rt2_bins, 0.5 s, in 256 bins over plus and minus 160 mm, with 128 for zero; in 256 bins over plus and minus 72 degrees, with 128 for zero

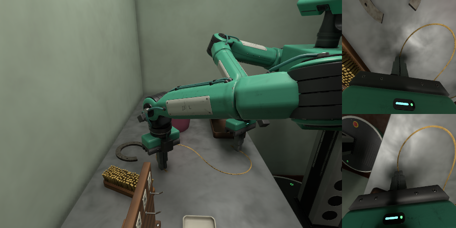R 380 226 12, 0 0 -100, 74 67 0, 1. L 640 357 12, 0 0 -100, -75 -66 0, 1. Camera 527 863 420, 14 -91 -40, -99 -14 -3

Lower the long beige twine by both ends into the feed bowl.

0 135 121 167 130 126 122 254 124 130 167 126 128 136 255
